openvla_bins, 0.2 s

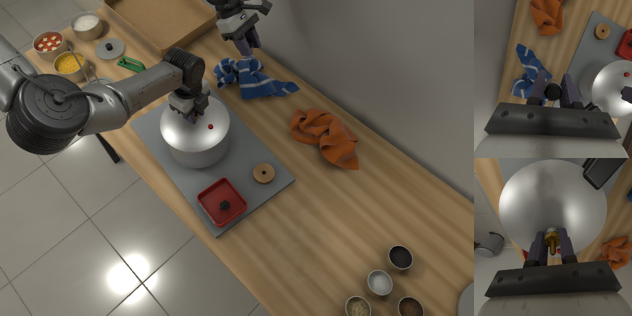R -115 -117 967, 2 48 88, 60 -71 37, 23. L 35 -298 992, 44 70 56, -63 69 -35, 27. Base. Camera 959, -2 -47 -88

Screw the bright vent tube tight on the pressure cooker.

128 128 128 130 168 202 0 128 128 128 128 128 128 0 128 128 128
